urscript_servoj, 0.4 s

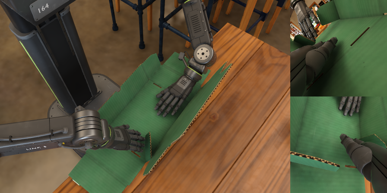R joints 55 50 -77 105 69 -62 -11, 451 -165 817, -12 -26 -96, 42 86 -29, 25, tips 46 87 62, 22 120 81, 4 129 86, -15 119 85, -33 103 72. L joints 42 39 -71 75 119 -49 -90, 463 97 744, 0 -31 -95, 2 95 -31, 25, tips 47 -87 63, 23 -120 81, 4 -129 85, -15 -122 82, -34 -105 70. Torso joints 729. Base. Camera 702 -281 1532, -36 37 -86, 74 67 -2
servoj([0.9534, 0.8678, -1.3359, 1.8293, 1.1959, -1.0850, -0.1952]) # right
rq_move(176) # right
set_thumb([0.046, 0.087, 0.062]) # right
set_index([0.022, 0.120, 0.081]) # right
set_middle([0.004, 0.129, 0.086]) # right
set_ring([-0.015, 0.119, 0.085]) # right
set_little([-0.033, 0.103, 0.072]) # right
servoj([0.7280, 0.6772, -1.2367, 1.3143, 2.0734, -0.8545, -1.5627]) # left
rq_move(177) # left
set_thumb([0.047, -0.087, 0.063]) # left
set_index([0.023, -0.120, 0.081]) # left
set_middle([0.004, -0.129, 0.085]) # left
set_ring([-0.015, -0.122, 0.082]) # left
set_little([-0.034, -0.105, 0.070]) # left
set_torso([0.729])
set_base([0.000, 0.000, 0.0000])

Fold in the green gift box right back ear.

servoj([0.9161, 1.0254, -1.2857, 1.6934, 1.4577, -0.9494, -0.5971]) # right
rq_move(177) # right
set_middle([0.003, 0.129, 0.086]) # right
set_ring([-0.015, 0.122, 0.082]) # right
set_little([-0.033, 0.103, 0.071]) # right
servoj([0.7495, 0.6664, -1.2757, 1.3058, 2.0240, -0.8438, -1.5161]) # left
rq_move(225) # left
set_thumb([0.047, -0.087, 0.062]) # left
set_index([0.022, -0.117, 0.084]) # left
set_middle([0.007, -0.106, 0.103]) # left
set_ring([-0.015, -0.120, 0.084]) # left
set_base([0.000, 0.000, 0.0003])
